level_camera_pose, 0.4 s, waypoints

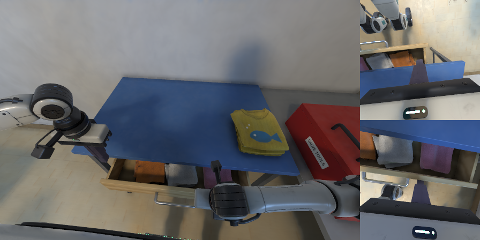R 110 582 114, 2 98 19, 100 0 -9, 0. L -266 450 219, -1 100 0, -100 -1 7, 0. Base. Head 6 49. Camera 1319, 0 75 66, 100 0 0
R527646279502598519600500491000 L433613305499600500400499507000 B500500500 E500500

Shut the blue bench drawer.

R529645291503596529599500490000 L434613305499600500400499507000 E499500
